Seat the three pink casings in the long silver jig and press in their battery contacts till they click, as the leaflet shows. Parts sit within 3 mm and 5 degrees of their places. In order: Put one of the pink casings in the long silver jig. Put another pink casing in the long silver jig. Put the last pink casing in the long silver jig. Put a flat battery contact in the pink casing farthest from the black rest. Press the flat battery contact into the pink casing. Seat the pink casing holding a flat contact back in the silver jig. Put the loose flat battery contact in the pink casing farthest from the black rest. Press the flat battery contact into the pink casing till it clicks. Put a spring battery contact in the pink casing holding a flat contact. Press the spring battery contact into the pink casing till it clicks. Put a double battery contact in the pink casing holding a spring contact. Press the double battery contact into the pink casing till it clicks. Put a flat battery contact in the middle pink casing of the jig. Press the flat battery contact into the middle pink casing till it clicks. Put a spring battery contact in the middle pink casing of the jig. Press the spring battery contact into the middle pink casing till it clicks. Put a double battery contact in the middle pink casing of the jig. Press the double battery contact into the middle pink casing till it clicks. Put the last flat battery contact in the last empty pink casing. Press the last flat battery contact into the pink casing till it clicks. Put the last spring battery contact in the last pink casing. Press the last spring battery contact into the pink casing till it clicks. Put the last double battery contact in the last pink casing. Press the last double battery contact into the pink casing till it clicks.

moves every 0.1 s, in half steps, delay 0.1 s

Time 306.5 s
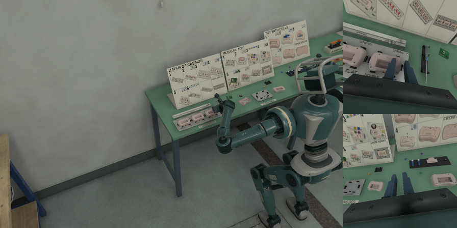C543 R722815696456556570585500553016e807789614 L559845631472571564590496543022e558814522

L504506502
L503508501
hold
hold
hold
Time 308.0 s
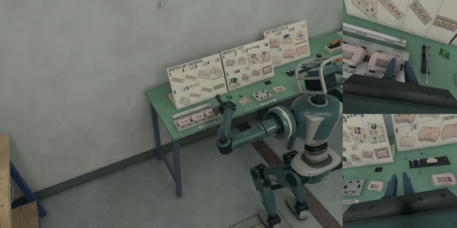C543 R722815696456556570585500553016e807789614 L559846631469569566590498544023e559814522

hold
L504514500492502495500
L498492501492502498500
L498470501494500499500
L495456508500500500500
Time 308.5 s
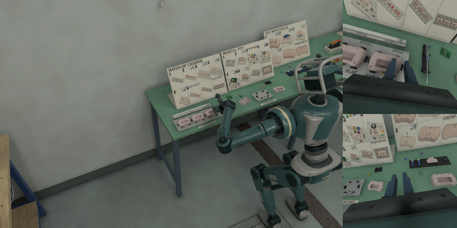C543 R722816696456556570585500553016e807790614 L559843631469571564590500543022e558814523

L481472533507502503500
L463492561512502504500
L456502572516504507500e506534543
L457506571517504508500e507530541
L467516553513502506500
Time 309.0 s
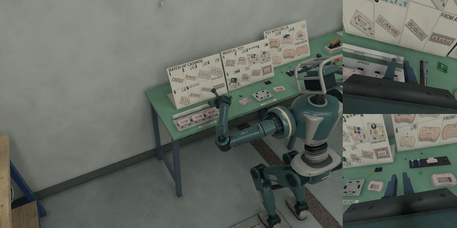C543 R722815696456556570585500553016e807790614 L551840644468563571591500541022e559820531

L481526530509502504500
L491528512
L498522504
hold
hold
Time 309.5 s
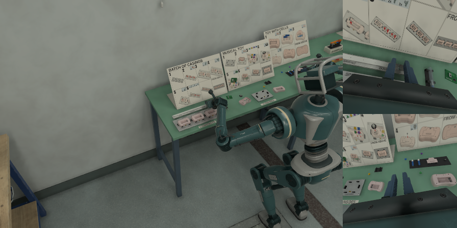C543 R722815696456556570585500553016e807790614 L548846650468559574592499540022e561825535

L500500500
hold
L500500500500500500478
hold
hold
hold
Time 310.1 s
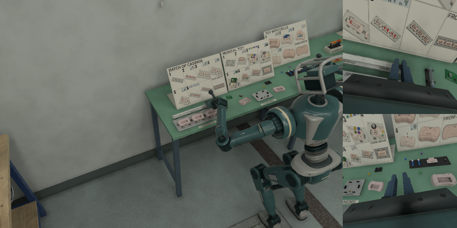C543 R722815696456556570585500553016e807790614 L548846650468559574592499540000e561825535

hold
L500500500
hold
hold
L500484500
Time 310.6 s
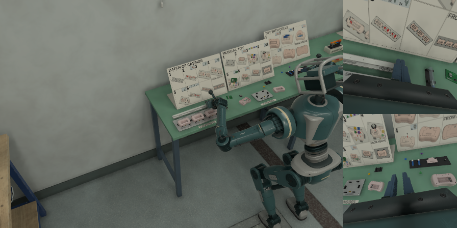C543 R722815696456556570585500553016e807790614 L548846650468559574592499540000e561825535

L500468496
L499466472500498500500
L498476444
L496490425500498500500
L496500418500496500500
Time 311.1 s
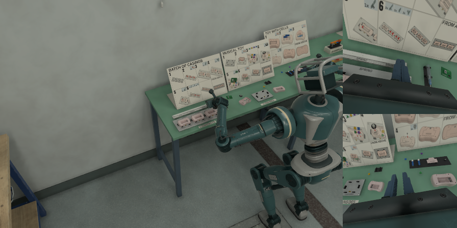C543 R722815696456556570585500553016e807790614 L547839639467558574591499541000e558816524

L495502420
L495502432500498500500
L499506453
L501512476
L500510488
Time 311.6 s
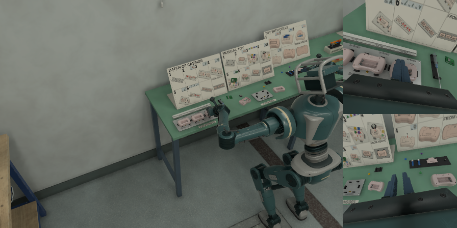C543 R722815696456556570585500553016e807790614 L546841624465558573590499543000e558790511

hold
hold
hold
L500502500
L499504498
L499508498
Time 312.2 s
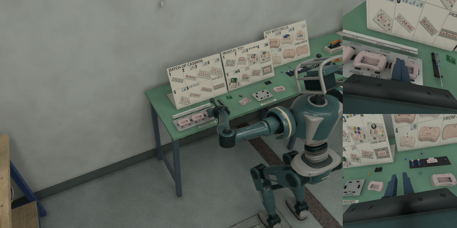C543 R722815696456556570585500553016e807790614 L546841623465559573590499543000e559788511

L499508498
L500508500
L500506500
L500506500
L500502500
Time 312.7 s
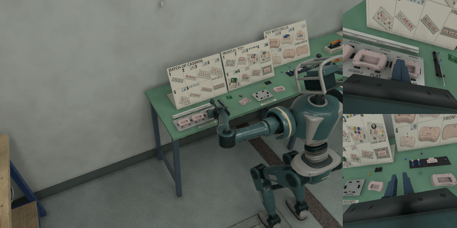C543 R722815696456556570585500553016e807790614 L546843623465559573590499543000e558789511

hold
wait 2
L498502501
hold
L500504500
L500504500
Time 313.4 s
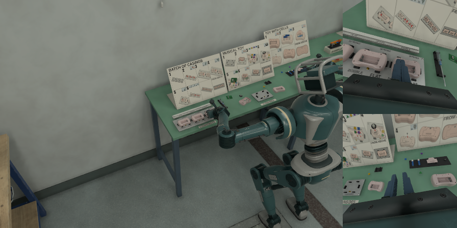C543 R722815696456556570585500553016e807790614 L546844623465559573590499543000e558790511

L500506500
hold
hold
hold
L500500500499500498522
hold
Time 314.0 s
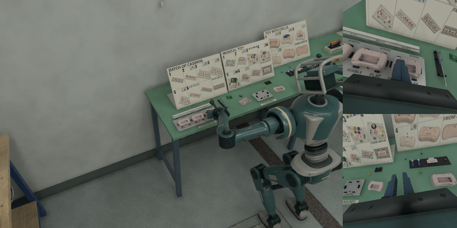C543 R722815696456556570585500553016e807790614 L546845623466559573590499543000e558790511

L500500500500500500500
hold
hold
hold
L496500498498500497500
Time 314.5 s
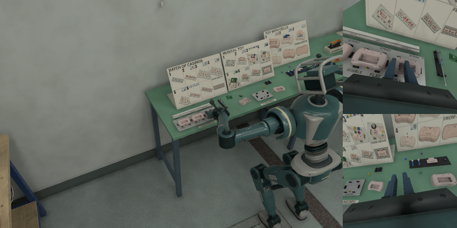C543 R722815696456556570585500553016e807790614 L546845623466559573590499543022e558790511

L491498496492500491500
L488496496485498488500
L489498497481500488500
L493502497485502491500
L499508498492502495500
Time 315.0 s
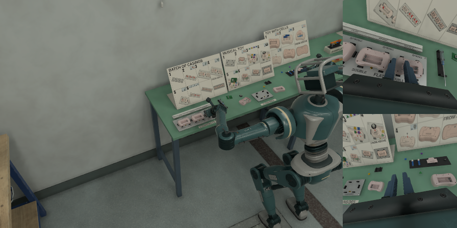C543 R722815696456556570585500553016e807790614 L544844622472570565590496543022e558795512

L500506500497500499500
hold
L500500500
hold
hold
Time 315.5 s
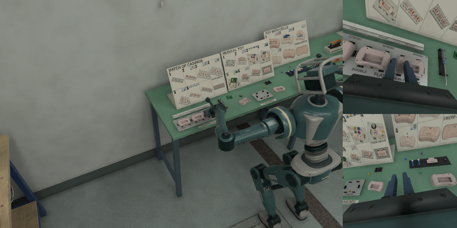C543 R722815696456556570585500553016e807790614 L544845622472571564590496543022e558796512

L497500499497500507500
L497498499492500514500
L497500499
L499504498498500504500
L499506498
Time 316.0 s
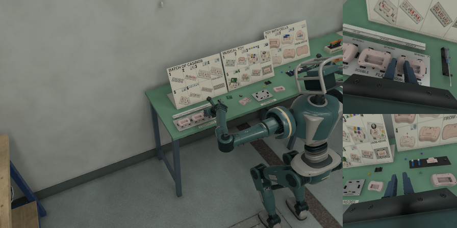C543 R722815696456556570585500553016e807790614 L543845622467571562590503543022e558799513

L499508498
hold
hold
hold
L496510498
L495514496
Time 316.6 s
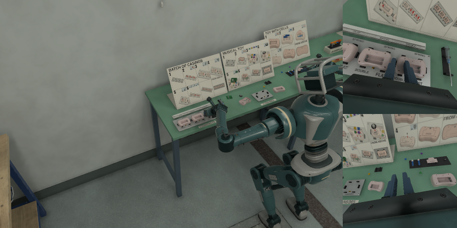C543 R722815696456556570585500553016e807790614 L543845622467571562590504543022e558799513

L495520496
L494524494
L494530494
L493532493
L493534493
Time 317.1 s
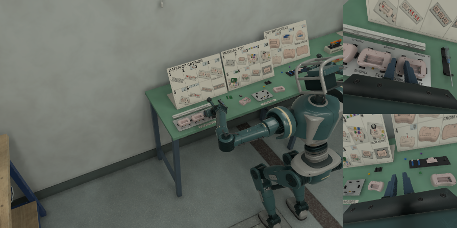C543 R722815696456556570585500553016e807790614 L543846622467569564590503543023e558798512

L492538491
L492538491493498500500
hold
hold
L497514495492498495500
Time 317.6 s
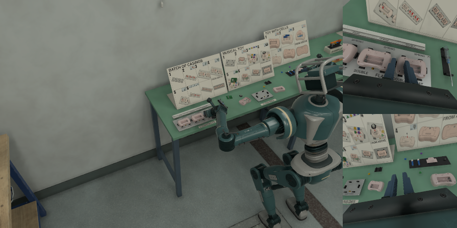C543 R722816696456556570585500553016e807790614 L543846622467568565590503543023e558797512

L502492499495498492500
L503466498
L506442494
L512438481504502502500e511404476
L516442464510502505500e529362468
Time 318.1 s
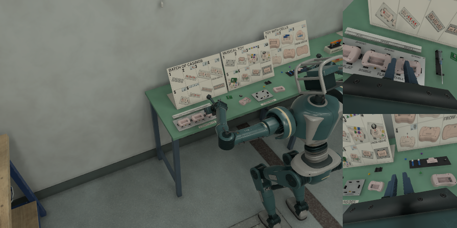C543 R721815696456556570585500553016e807790614 L545836620469570565590500543022e559786510

L518440453513502506500
L523438450514504503500
L521440451514504503500
L517456463511502503500
L510474478507502503500
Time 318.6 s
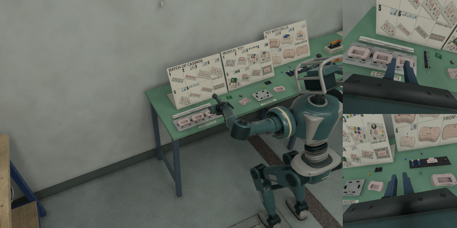C543 R722815696456556570585500553016e807790614 L550820608468560573591499540022e573760497

L504490491
hold
hold
hold
hold
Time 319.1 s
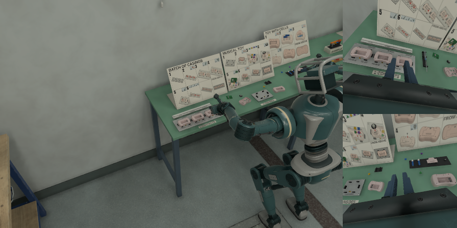C543 R722815696456556570585500553016e807790614 L550819607468559574592499540022e575759496

hold
hold
hold
hold
hold
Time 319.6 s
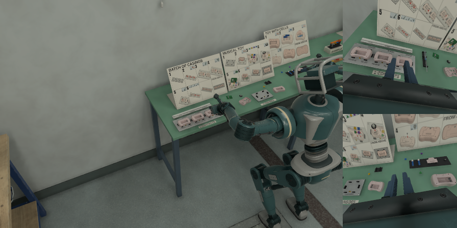C543 R722815696456556570585500553016e807790614 L550819607468559574592499540022e575759496

done
